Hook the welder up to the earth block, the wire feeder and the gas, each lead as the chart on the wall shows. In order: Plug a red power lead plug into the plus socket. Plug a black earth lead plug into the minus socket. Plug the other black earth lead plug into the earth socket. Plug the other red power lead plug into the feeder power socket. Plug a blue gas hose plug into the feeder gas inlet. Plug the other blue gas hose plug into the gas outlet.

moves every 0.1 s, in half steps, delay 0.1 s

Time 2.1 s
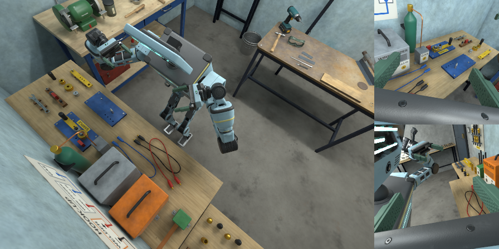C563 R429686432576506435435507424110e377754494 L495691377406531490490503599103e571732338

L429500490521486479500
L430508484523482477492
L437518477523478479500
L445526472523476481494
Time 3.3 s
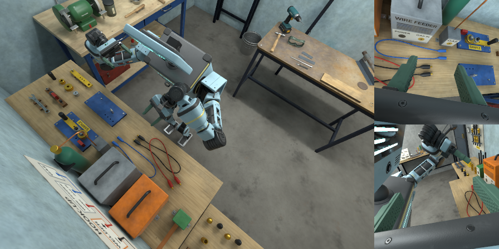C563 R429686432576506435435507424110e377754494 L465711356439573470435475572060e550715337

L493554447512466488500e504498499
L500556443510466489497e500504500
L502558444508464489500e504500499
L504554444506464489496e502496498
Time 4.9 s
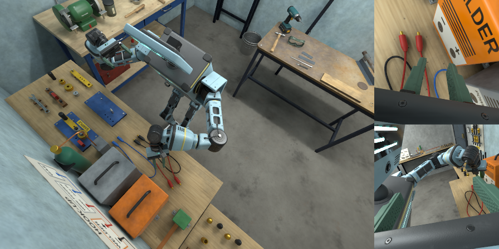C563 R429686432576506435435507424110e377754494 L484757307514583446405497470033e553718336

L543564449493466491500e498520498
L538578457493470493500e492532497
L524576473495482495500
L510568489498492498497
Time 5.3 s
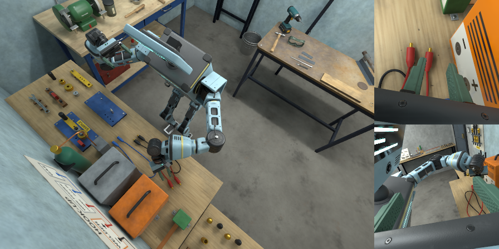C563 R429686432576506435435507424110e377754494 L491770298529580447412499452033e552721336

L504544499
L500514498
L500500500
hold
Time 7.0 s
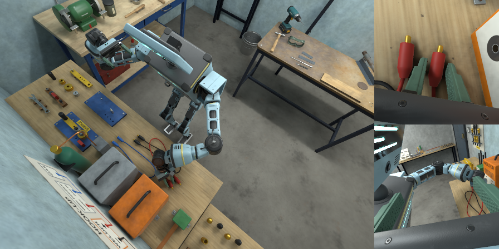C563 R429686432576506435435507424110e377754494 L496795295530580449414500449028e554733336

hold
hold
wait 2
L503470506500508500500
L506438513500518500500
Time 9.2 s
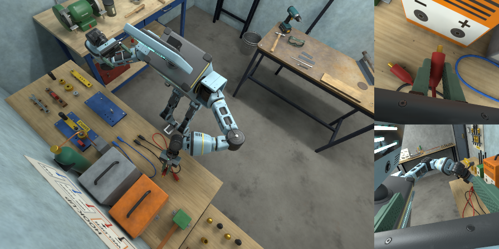C563 R429686432576506435435507424110e377754494 L487775309470579447413500549020e580725341

L463542479500522500500
L473540478500510500500
L486524486500504500500
L497508495
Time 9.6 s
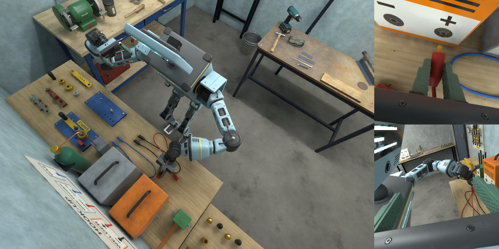C563 R429686431576506435435507424110e377754494 L479783305462580453422500563020e576728339

hold
hold
hold
hold
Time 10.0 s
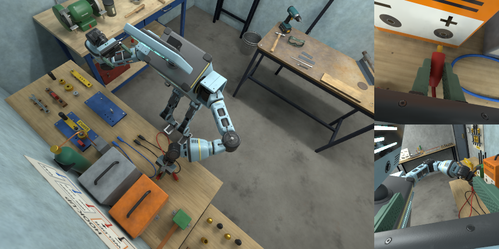C563 R429686432576506435435507424110e377754494 L479784304461580453423500563020e576728339

hold
hold
hold
L489500488
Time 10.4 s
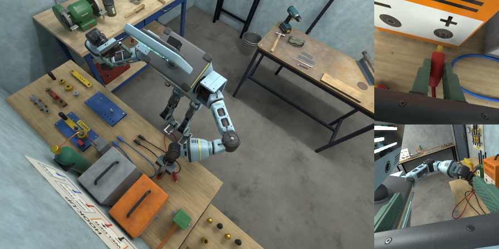C563 R429686432576506435435507424110e377754494 L479784304461580453423500563020e576728339

L481500479
L481500479
L486500484e484492496
L486498484
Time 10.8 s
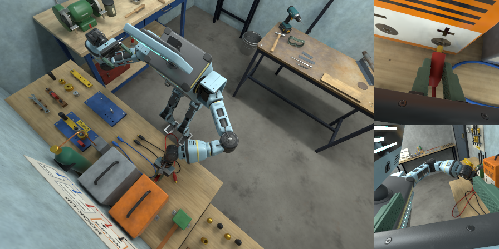C563 R429686432576506435435507424110e377754494 L476784301462580453423500563020e572729338

L485498480
L476500470
L471498464
L474500466
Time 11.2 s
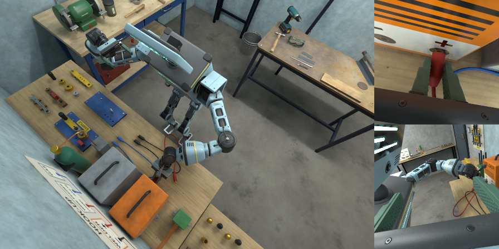C563 R430686432576506435435507424110e377754494 L473784298463581454423500563020e568728337

L476500470
hold
hold
L486500482
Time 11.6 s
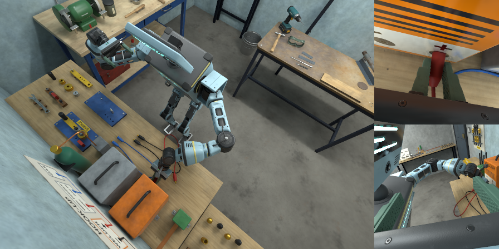C563 R430686433576506435435507424110e377754494 L473784297463582455423500563020e567728337

L493500493
L498500500
L499500504
L499498504
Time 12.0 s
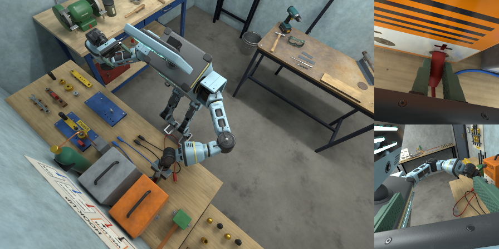C563 R429686431576506435435507424110e377754494 L473784297462581454423500563020e569728337

hold
hold
L498498502500500500514
L500494502500502500500
L509472511500506502500
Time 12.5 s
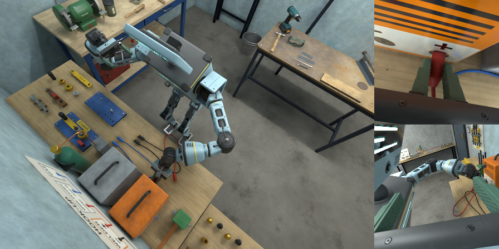C563 R429686432576506435435507424110e377754494 L473784298462580454423500563031e569728337

L515450522500512502500
L511444538500522500500
L499452548500532500500e527480508
L487472551500538500500e521482507
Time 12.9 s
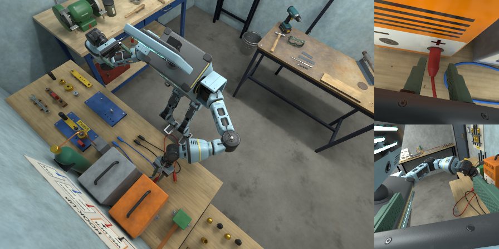C563 R429686432576506435435507424110e377754494 L475776302457579457429500570034e575725339

L477490549500538500500
L473498547500538500500
L475506547500538498500
L473500547500538500500
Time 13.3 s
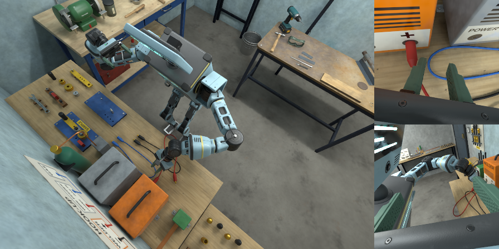C563 R429686432576506435435507424110e377754494 L471772314446579472454500589034e577724340

L471500548502536500500
L471500546502536500500
L471500546500538500500
L471502546500538500500
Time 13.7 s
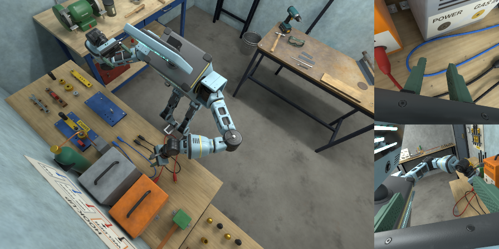C563 R429686432576506435435507424110e377754494 L465772324440579488480500598034e574724339

L471502546500538500497
L471500546500538500500
L471500548500538500500e467496493
L469500548500538500500
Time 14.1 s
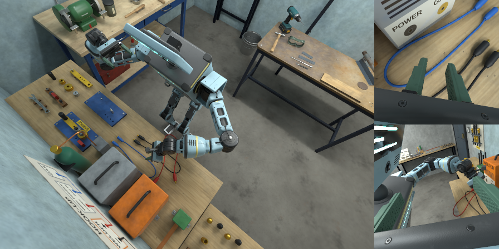C563 R429686432576506435435507424110e377754494 L460772333439579503505500600031e570725338

L469500546500536500500
L469502546500536498500
L467504548500538500500
L464514556500538500500
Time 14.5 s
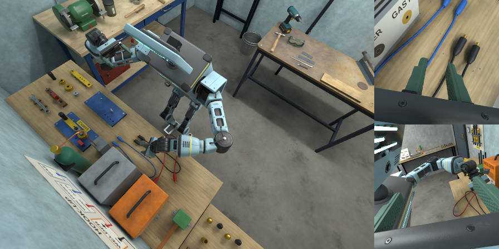C563 R429686432576506435435507424110e377754494 L452772345443580521535500594031e559726336

L463524560500536500500
L467532552500528500500
L474534539500518500500
L487524522500508500500
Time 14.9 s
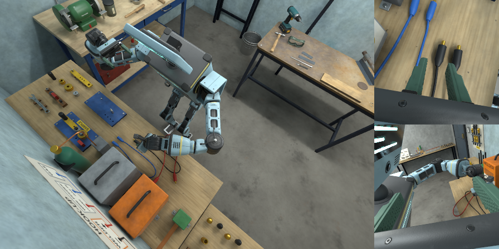C563 R429686432576506435435507424110e377754494 L446776355449579533555500583031e551729336

hold
L500500500500500500500
hold
L498502502
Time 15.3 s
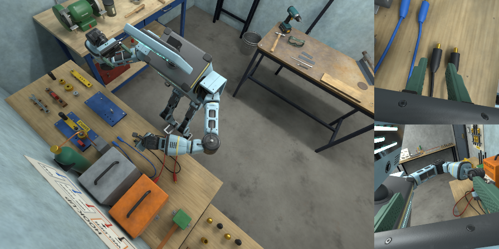C563 R429686432576506435435507424110e377754494 L444779358451579535558500581031e548731336

L491518507
L484536514502502502500
L479550517e477524503
L479554517502502502500e477522503
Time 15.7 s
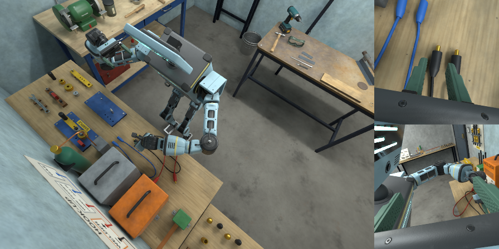C563 R429686432576506435435507424110e377754494 L442785360450579536559500581031e547733336

L486548512
L493538507
L498520502
L500508500
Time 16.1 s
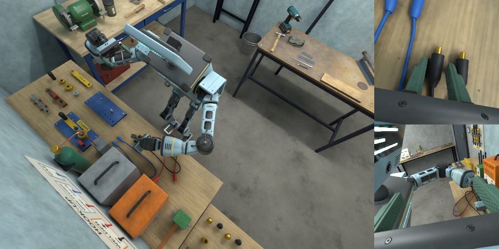C563 R429686432576506435435507424110e377754494 L439794363450578537559500581031e543737337

hold
L500500500500500500470
hold
hold
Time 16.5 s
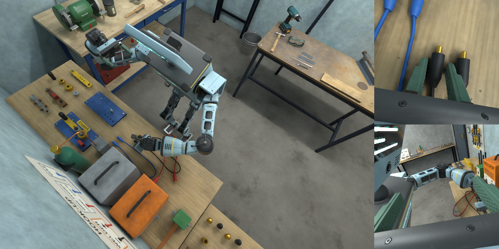C563 R429686432576506435435507424110e377754494 L439794363450578537559500581022e543738337

hold
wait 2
L506470499500492500500
L512440498500480500500
L526422489500470502500
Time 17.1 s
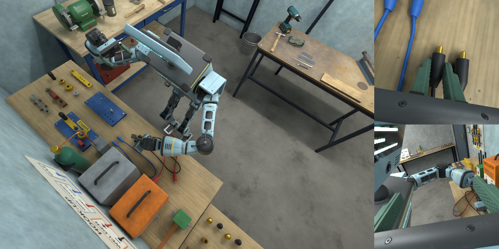C563 R429686431576506435435507424110e377754494 L439792363449578536558500582020e544737337

L536422485500466500500
L548434476500464500500e561452500
L555454469500464500500e570462504
L564474460502462500500
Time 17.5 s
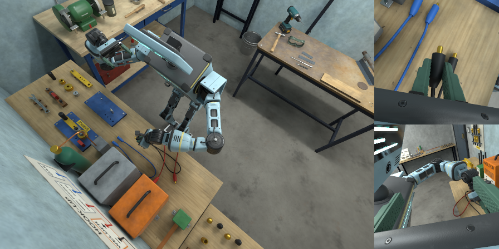C563 R429686432576506435435507424110e377754494 L448775358441578520533501594020e559725336

L573490454500462498500
L576498450500462498500
L576500450500464500500
L574500450500464500500
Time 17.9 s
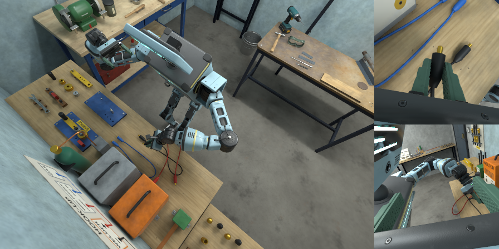C563 R429686432576506435435507424110e377754494 L464773348438578503505500600020e577724339

L574502450500462498500
L574502450500462498500e567500527
L574502450500464500500e564502531
L574500450500464500500e560504533
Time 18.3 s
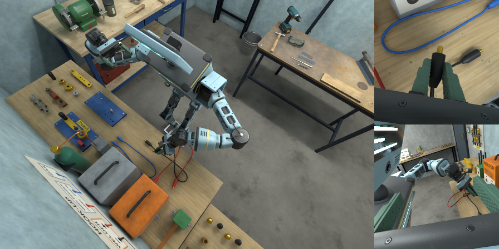C563 R429686432576506435435507424110e377754494 L477773339439579488481500598020e588725344

L574502450500462498500
L568502445500462498500
L563504440500464498500
L554506433500464498500
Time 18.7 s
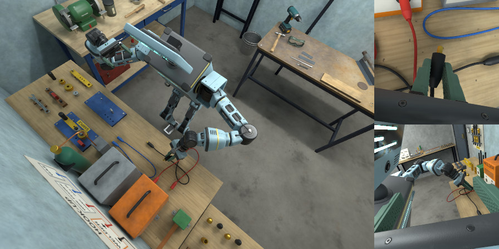C563 R429686432576506435435507424110e377754494 L493774328445579472455500589020e600726351

L543508423500462500500
L521514410498466500500
L498518401498470500500
L479522402500476500500e446498464
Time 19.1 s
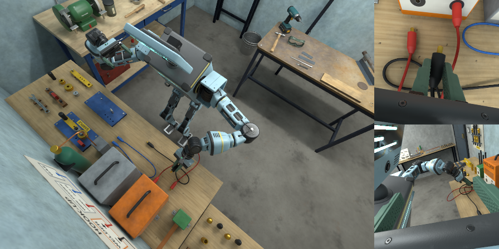C563 R429686432576506435435507424110e377754494 L501776308456579458431500572020e598727350

L470526413500482500500e438494463
L471530435498490500500
L478530459498496500500
L487520480
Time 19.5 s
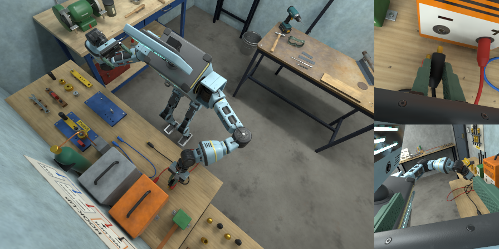C563 R429686432576506435435507424110e377754494 L495782292461580453423500564020e588727344

hold
hold
hold
hold
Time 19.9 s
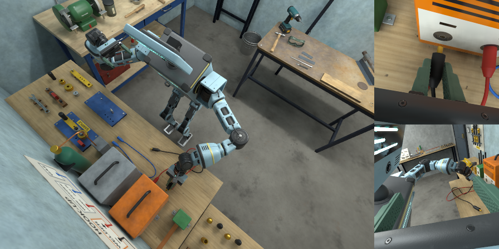C563 R429686432576506435435507424110e377754494 L494784290461579453423500563020e587728343

hold
L493502493
L486504484
L486504484
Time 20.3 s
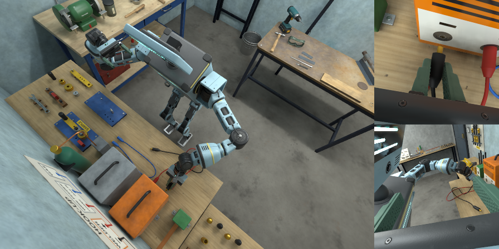C563 R429686432576506435435507424110e377754494 L494784289461579453423500563020e586728343

L489502488
L493498491
L493498493
L489498488
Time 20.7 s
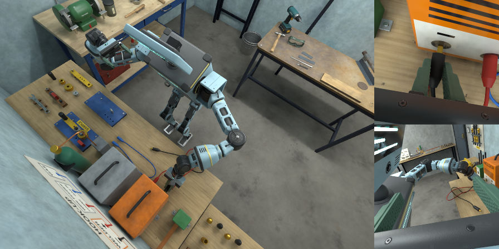C563 R429686432576506435435507424110e377754494 L491785287461579453423500564020e583728342

L486500482
L476500472
L470500466
L476500470
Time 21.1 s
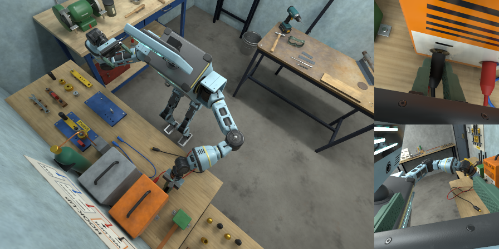C563 R429686432576506435435507424110e377754494 L489784284462580454423500563020e578728340

hold
L480500473
hold
L479500475
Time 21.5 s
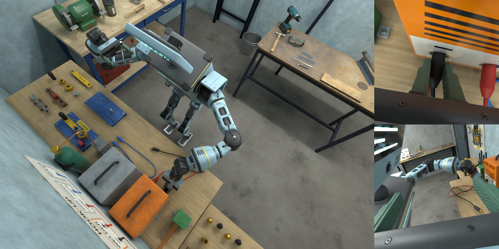C563 R430686433576506435435507424110e377754494 L489784284462581455423500564020e578728340

L486500484
L493500493
L498500500
L500500502
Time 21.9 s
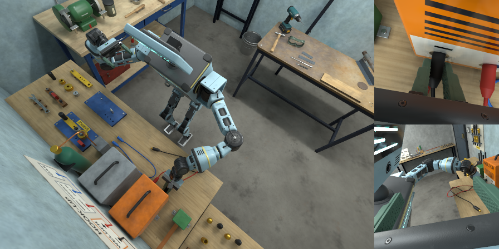C563 R429686432576506435435507424110e377754494 L489784284462580454423500564020e579728340

L499500504
hold
hold
L498500502500500500514
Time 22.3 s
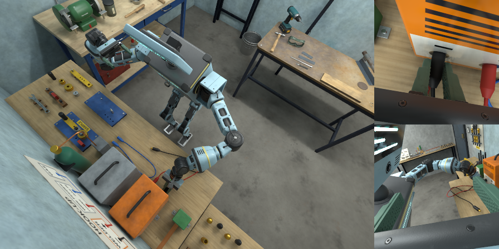C563 R429686431576506435435507424110e377754494 L489785284461579453423500563020e580728340

L500496502
L509474511500504500500e517486506
L515450522500510500500e533480513
L514442542500520500500e544482518
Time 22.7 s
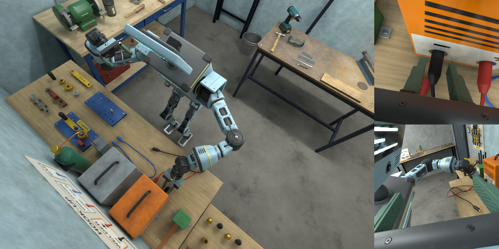C563 R429686432576506435435507424110e377754494 L490779286460579454425500566034e583726342

L506448557500528500500
L495468564500534500500
L487490565500536500500
L483500564500536500500
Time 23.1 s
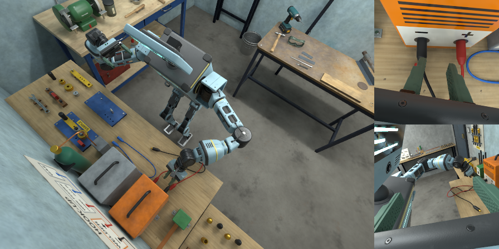C563 R429686432576506435435507424110e377754494 L490772299450579464442501582034e590725345

L481502564502538500500
L481502564502538500500
L483502564500536502497
L481500564500536502500
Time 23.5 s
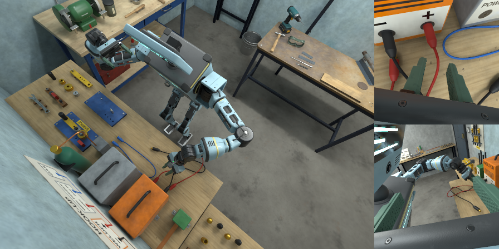C563 R429686432576506435435507424110e377754494 L487772312443579477463500593033e592725346

L481500564500536500500
L479500564502536500500e496494497
L479502564502536500500
L479500564500536500500
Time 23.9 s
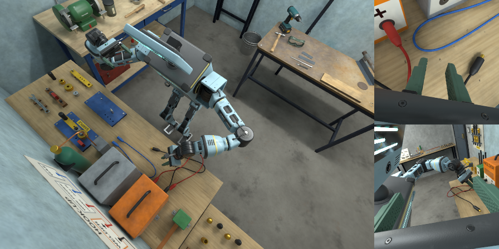C563 R429686432576506435435507424110e377754494 L483772325438578493489500599031e593726346

L479504566500538500500
L478512568500536500500
L476526571500534500500
L479534564502526500500
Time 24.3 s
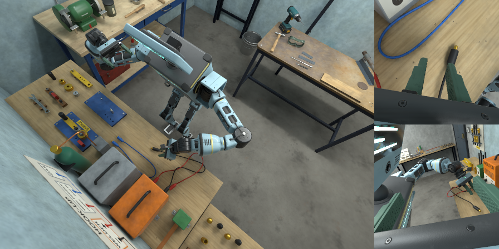C563 R429686432576506435435507424110e377754494 L478775342439578512519501598031e588726344

L485532546502516500500
L494520525500508500500
L499508508
L500502500
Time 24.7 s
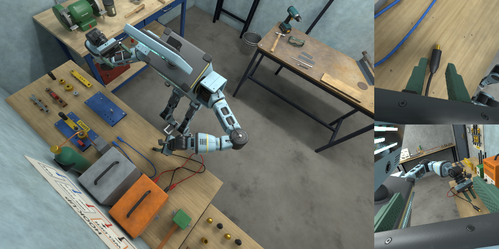C563 R429686432576506435435507424110e377754494 L476779348440578517527500596031e586728343

hold
L498502500
L489518505502500502500
L479538507501502504500e481504491
L473552508e473510488
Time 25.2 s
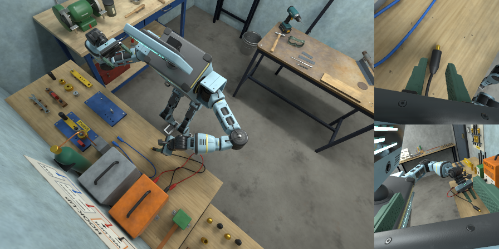C563 R429686432576506435435507424110e377754494 L475782349439577518527500596031e584729342

L475554507499502504500
L483550506
L492540503
L496522501
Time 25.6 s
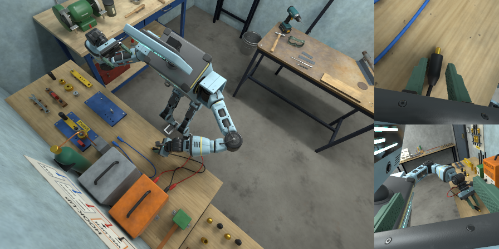C563 R429686432576506435435507424110e377754494 L470792350438576518528500596031e580732341

hold
hold
L500502500500500500470
hold
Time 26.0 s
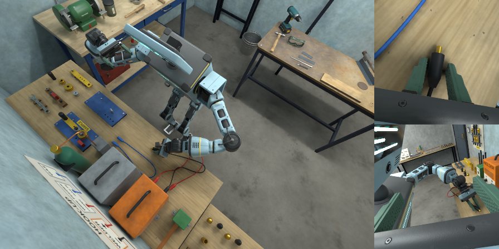C563 R429686432576506435435507424110e377754494 L470794351438576518528500596028e579733340

hold
hold
hold
hold
L497474490500494500500
